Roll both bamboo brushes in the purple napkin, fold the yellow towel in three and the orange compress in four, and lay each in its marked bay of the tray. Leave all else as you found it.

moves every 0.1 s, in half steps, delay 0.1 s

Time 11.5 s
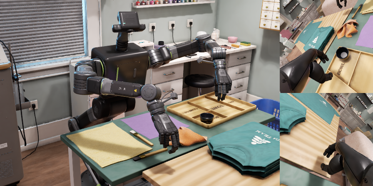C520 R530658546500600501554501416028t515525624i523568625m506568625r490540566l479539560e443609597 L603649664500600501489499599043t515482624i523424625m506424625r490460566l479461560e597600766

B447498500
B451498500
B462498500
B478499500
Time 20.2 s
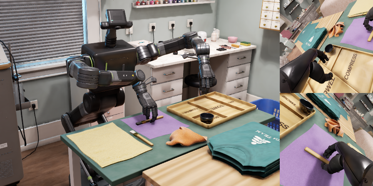C520 R516676652500600500558500418022t515528624i523565626m507565626r490540563l479539557e443612620 L587648683501600501489500599043t515482624i523424625m506424625r490460566l479461560e581600785

R498478498500496500500r500500502
R495452493500492500500r500500502
R491432473500474498500
R482430449500450498500e399466481
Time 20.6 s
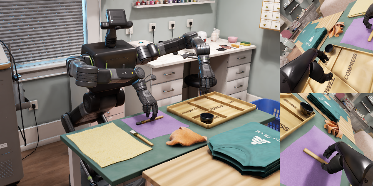C520 R516671651500600500561500420022t515528624i523565626m507565626r490540565l479539559e442610620 L587648683500600501489500599043t515482624i523424625m506424625r490460566l479461560e581600785

R478446427500430500500
R474464418500422500500
R476482417502422500500
R476492417502426500500
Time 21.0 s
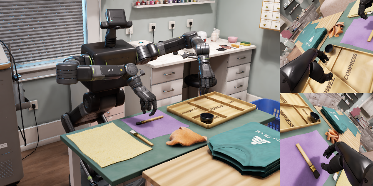C520 R512662638499600500589501454022t515528624i523565626m507565626r490540566l479539560e421606616 L587648683501600500489500599043t515482624i523424625m506424625r490460566l479461560e581600785

R478496417500430498500
R476500419500432498500
R478502419500430498500
R478514419500426500500e501554496
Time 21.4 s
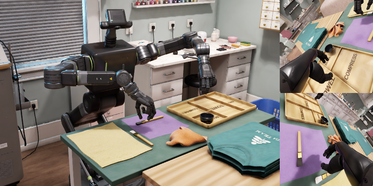C520 R509661622499600500600501498022t515528624i523565626m507565626r490540566l479539560e407610616 L587648683501600500489500599043t515482624i523424625m506424625r490460566l479461560e581600785

R476528419500424498500
R478548429500422498500
R483560442500428498500
R490562467498452500500
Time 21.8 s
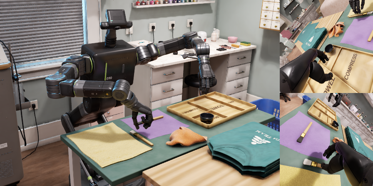C520 R505667607500600501590500544022t515528624i523565626m507565626r490540566l479539560e409621615 L587648683501600501489500599043t515482624i523424625m506424625r490460566l479461560e581600785

R493554485498478500500
R495532497
hold
R498500500
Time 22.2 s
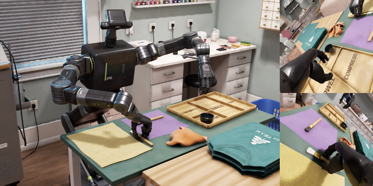C520 R504677604500600500582500558022t515528624i523565626m507565626r490540566l479539560e414627615 L587648683501600500489500599043t515482624i523424625m506424625r490460566l479461560e581600785

hold
hold
Rt500505500i501494500m500494500
R498500502
Rt500505500i500494500m500494500
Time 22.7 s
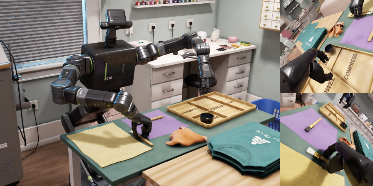C520 R504676604500600500582500558017t515530625i524562626m507562626r490540566l479539560e415627615 L587648683501600501489500599043t515482624i523424625m506424625r490460566l479461560e581600785

R498500500t500505500i500493500m500494500
Rt499500500i500493500m500499500
Rt500502499i499497499m499498499
Rt501510497i498496498m499496498r500500499l500500499
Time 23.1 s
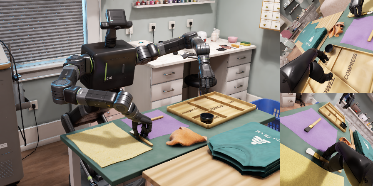C520 R504676604500600500582500558012t515531625i525557627m507558626r490540566l479539560e415627615 L587648683501600500489500599043t515482624i523424625m506424625r490460566l479461560e581600785

Rt502517495i498494497m499493497r500500497l501500497
Rt502520494i498492497m500491496
Rr500500497l501501497
Ri498490496r500500497l501501497
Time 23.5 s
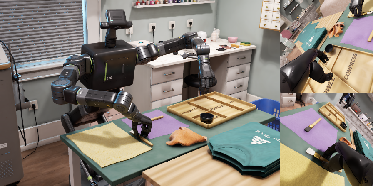C520 R504676604500600500582500558009t515533624i524557626m507557626r490540563l479539557e415627615 L587648683501600501489500599043t515482624i523424625m506424625r490460566l479461560e581600785

R498496500m499491496
R498480500r500500497l500500498
R499456506
R503426524r500501497l500500498e496464499
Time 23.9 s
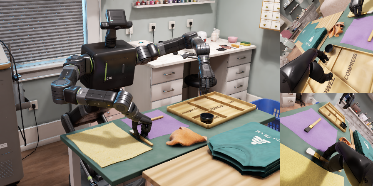C520 R504675604500600500582500557009t515533625i523557626m507557626r491540559l479540554e415627615 L587648683501600501489499599043t515482624i523424625m506424625r490460566l479461560e581600785

R504410544e494456499
R506426552500510500500e486460501
R506454550500524500500i499491497r499501499l500501499
R505482538500536500500
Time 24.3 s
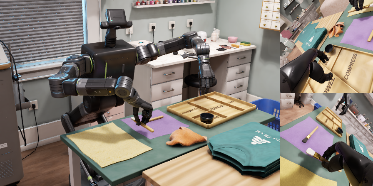C520 R505661612500600500584500554009t515533625i524557626m507557626r491541557l479540552e413620615 L587648683501600500489500599043t515482624i523424625m506424625r490460566l479461560e581600785

R504490530502540498500
R503494526502542498500r500501499l500501499
R501496528502544500500
R502496530500544500500
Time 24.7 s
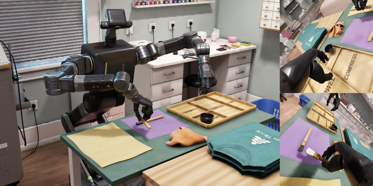C520 R506659617500600500595500531009t515533625i525557626m507557626r490542556l478541551e408617615 L587648683501600501489499599043t515482624i523424625m506424625r490460566l479461560e581600785

R502498530500544500500e488474502
R504498532500544498500
R504500532500544500500
R505500534500544500500
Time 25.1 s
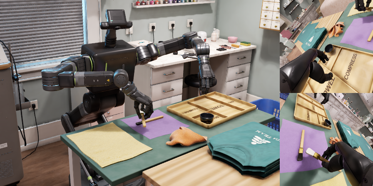C520 R507660623500600500600500502009t515533625i525557626m507557626r490543556l478542551e405613616 L587648683501600501489499599043t515482624i523424625m506424625r490460566l479461560e581600785

R505500534500544500500
R505500534500544500500
R504500532500544500500
R504500532500544500500
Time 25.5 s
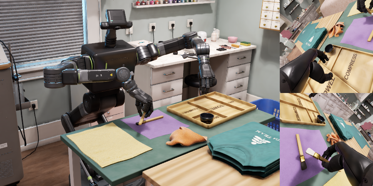C520 R508660629500600500597500474009t515533625i525557626m507557626r490543556l478542551e407610616 L587648683501600501489500599043t515482624i523424625m506424625r490460566l479461560e581600785

R502502532500544500500
R502502530500544500500
R502502530500544500500e547486501
R503502528500544500500e551484502
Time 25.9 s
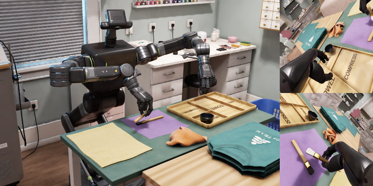C520 R509661635500600500585500448009t515533625i525557626m507557626r490543556l478542551e414608616 L587648683501600501489500599043t515482624i523424625m506424625r490460566l479461560e581600785

R503502528500544500500e558486505
R503504528500544500500e562492506
R504506532500542500500e565494508
R506516554500530500500e574498512
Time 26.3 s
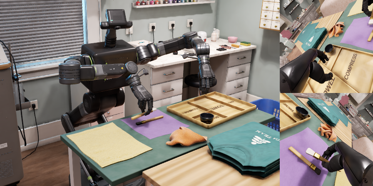C520 R510662640500600500567500426009t515533625i525557626m507557626r490543556l478542551e424606617 L587648683501600501489500599043t515482624i523424625m506424625r490460566l479461560e581600785

R511530579500518500500e587504518
R513548599e596520522
R515558597e594532524
R509556568
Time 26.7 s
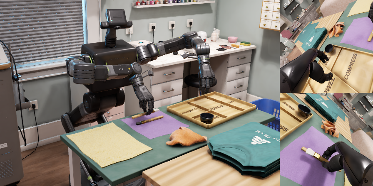C520 R512668655500600500558500419009t515533625i525557626m507557626r490543556l478542551e439607620 L587648683501600500489500599043t515482624i523424625m506424625r490460566l479461560e581600785

R502544532
R498524509
hold
R498500500
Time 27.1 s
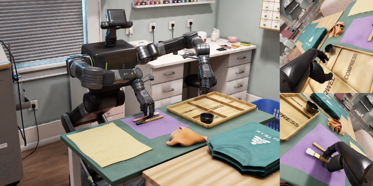C520 R513676661500600500558500419009t515533625i525557626m507557626r490543556l478542551e448612622 L587648683501600501489500599043t515482624i523424625m506424625r490460566l479461560e581600785

hold
hold
Rt501509497i499495498m499495498 L469508500500512500500
Rt499500500i500499500m500499500 L439520502500524500500
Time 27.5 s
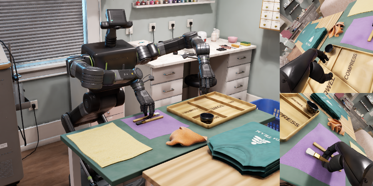C520 R513676661500600500558500419009t515533625i525557626m507557626r490543556l478542551e448612622 L587648683501600500489500599043t515482624i523424625m506424625r490460566l479461560e581600785

R496496501t500499500i500501500m500501500 L419528502500530500500
R496492501t500499500i500502500m500502500 L419530502500532500500
R494474501500498500500t500499500i500503500m500502500 L421528501500532500500
R488456500500490500500t500498500i500503500m500503500 L421528501502532500500
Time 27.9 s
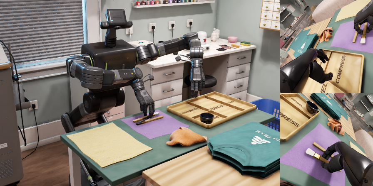C520 R513675661500600500558500419013t515531625i525559626m507559626r490543556l478542551e448612622 L573653683501600501508499600043t515482624i523424625m506424625r490460566l479461560e582601785

R477460498500468500500t500493500i500509500m500508500r500500503l500499503 L419528502500532500500e502494481
R463480497500446500500t500488499i499513499m500513499r500499504e415484474 L417530502500532500500
R454498495500432500500t500488499i499514499m500514499r500498507l501498506e392498470 L417528502500532500500
R450500495500428500500t500493500l500499504e383498476 L419526502500532500500
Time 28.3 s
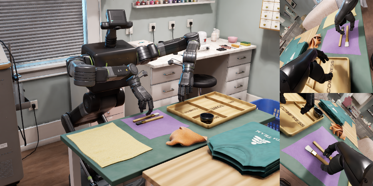C520 R509670661500600500575500434033t515522624i524570625m507570625r490542559l478540554e440609619 L558659683501600501529499596043t515482624i523424625m506424625r490460566l479461560e583600781

R450504495502430500500i500504500r500500503l500500503e380506483 L421530503500532502500
R452502495502430500500r500500502l500500502 L423530503500532502500
R452504495500430500500r500500502 L421528501500532502500
R450504495500428500500r500500502 L421528501500532500500
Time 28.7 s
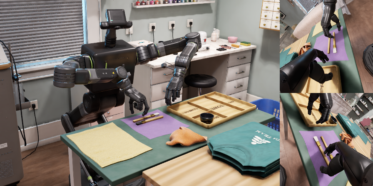C520 R500671659499600500597501475044t515517625i524576625m507577625r490541564l478539558e418609616 L544665683501600501548499588043t515482624i523424625m506424625r490460566l479461560e584600775

R451504497500428500500r500500502l501500501 L421528501500532500500
R452504495500430502500 L423530503500530500500
R456506496500432500500 L433532503500526500500
R462512495502440500500e459502510 L449532502500520500500
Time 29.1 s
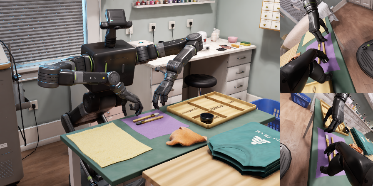C520 R491672658499600499598501521044t515517625i524576625m507577625r490541566l479539559e401610617 L529671683502600501565498576043t515482624i523424625m506424625r490460566l479461560e584600765

R473524499502460500500 L472534501
R486534501500480500500 L488534502
R494528503 L498524502
hold
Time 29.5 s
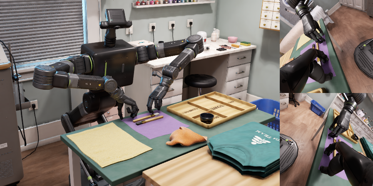C520 R486677658500600500590500543045t515517625i524576625m507577625r490541566l479539559e395611618 L524677683501600501570499571043t515482624i523425625m506425625r490460566l479461560e585601757

R498506500 L503510504502500500500m501499501
Li501498501
Rt501502500m499500501 Lm501498501
Ri500501501
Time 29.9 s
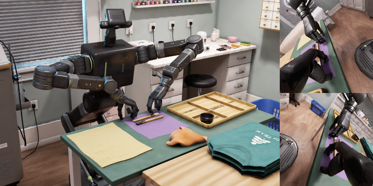C520 R486677658500600500590500543045t515516625i524576625m506576625r490541566l479539559e395612618 L524677683500600500570500571043t515482624i524425625m507425625r490460566l479461560e585602758

R500506500t500506500i500496501m500495501 L501508504t500495500i500504500m500504500
R502506502m500495500 L498506500
R505506503t500505500i500494500m500495500 L496504499i500505500m500504500
R505506503t500505500i500493500m500494500 L496504499t500496500m500504500
R505506503t500505500i500493500m500495500 L496504499i500504500m500504500
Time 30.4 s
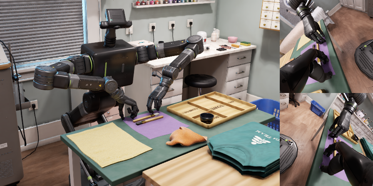C520 R487676659500600500590500543035t515521625i524571626m506571625r490541566l479539559e396612618 L523677682500600500570500571034t515478624i523429625m507429625r490460566l479461560e585602757

R505506503t500506500i500493500m500494500 L496504499t500496500i500504500m500504500
R503506504t500506500i500492500m500494500 L496504499t500496500m500504500
R503506504t500506500i500492500m500494500 L496504499t500496500i501503500m500504500
R503506504t500506499i499492499m500494499 L495504497t500496500i501503500m500504500
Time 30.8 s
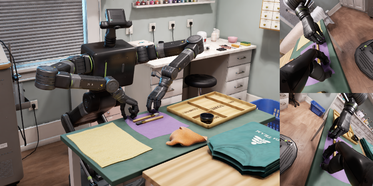C520 R489676659500600500590500543021t515528625i524565626m506564626r490541566l479539559e398612617 L522677682501600500570499571026t515474624i523433625m506434625r490460566l479461560e584601755

R503508504t500506500i499498499m500494500 L495504497t500496500i500503500m500504500
R503506504t500505500m500495500 L495504497t500495500i500503501m500504501
R502506502t500504500m500495500 L495504497t500494500i500503501m500504501
R505506503t500506500m500494500 L495504497t500494500i500503501m500505500
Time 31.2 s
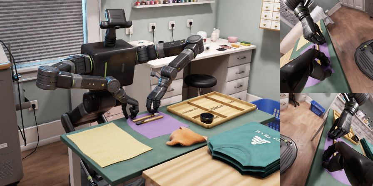C520 R490676660500600500590500543011t514533625i523561625m506557626r490541566l479539559e399612617 L521677681501600501570499571017t515471625i523438625m506439625r490460566l479461560e584601753

R507506503t500507499m500495500 L495504497t500495500i500504500m500505500
R507506505t500508499m500494500 Lt500494500i501504500m500505500
Rt501508499m500494500 L498506498t500493499i501504500m500505500
R502506502 Lt500491499i500504500m500505500
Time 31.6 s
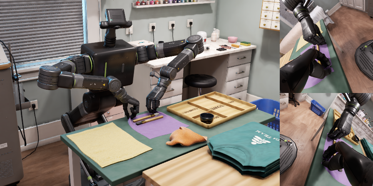C520 R491676660499600500590501543004t514536625i523561625m507550626r490541566l479539559e401611617 L520676680501600501570498571009t515468625i524443625m506446625r490460566l479461560e584601752

Rt502513496i500495499m499495497r500500499 L500506500t500491499i500505500m500505500
R500502498t504530487i498486495m498487492r500500497l500500498 L502500498t500491499i500505500m500506500
R503494495t506543476i497480492m497480487 L505492495t500490499i500505500e498494498
R506482491t505542474i497483492m497478485r500500497l501500497 L509484492t500494499i500505499m500501499e498492502
